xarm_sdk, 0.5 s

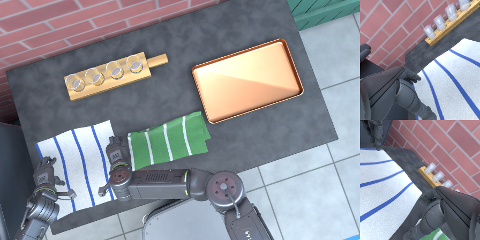R 558 44 59, 1 0 -100, 100 3 1, 77, tips 13 -6 104, 17 82 106, 3 85 105, -11 85 102, -23 84 88. L 586 252 61, 1 -1 -100, -100 -1 -1, 77, tips 12 6 105, 18 -82 106, 3 -85 106, -11 -85 102, -23 -84 88. Base. Camera 494 -160 1125, 8 -3 -100, -41 -91 0
right.set_servo_cartesian([558.1, 44.4, 59.4, 179.5, -0.1, 91.7])
right.set_gripper_position(811)
right.move_thumb(12.5, -6.1, 104.2)
right.move_index(17.5, 81.6, 106.5)
right.move_middle(2.8, 85.1, 105.1)
right.move_ring(-10.7, 84.9, 102.4)
right.move_little(-23.1, 84.5, 87.7)
left.set_servo_cartesian([585.9, 252.4, 61.1, -179.3, -0.3, -89.3])
left.set_gripper_position(807)
left.move_thumb(12.4, 5.6, 104.7)
left.move_index(17.6, -82.2, 106.4)
left.move_middle(3.4, -84.9, 105.6)
left.move_ring(-10.5, -85.0, 102.0)
left.move_little(-22.9, -83.9, 87.9)
base.move(0.0, 0.0, 0.0)

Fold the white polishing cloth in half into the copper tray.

right.set_servo_cartesian([555.3, 85.2, 60.8, 179.4, -0.3, 91.7])
right.set_gripper_position(814)
right.move_thumb(12.7, -5.9, 104.3)
right.move_index(17.6, 84.4, 105.6)
right.move_middle(2.9, 84.9, 105.4)
right.move_little(-23.0, 84.1, 87.8)
left.set_servo_cartesian([582.7, 294.1, 60.6, -179.4, -0.4, -88.1])
left.move_thumb(12.4, 5.7, 104.9)
left.move_index(17.6, -84.2, 105.7)
left.move_middle(3.4, -85.1, 105.6)
left.move_little(-23.0, -84.9, 87.8)
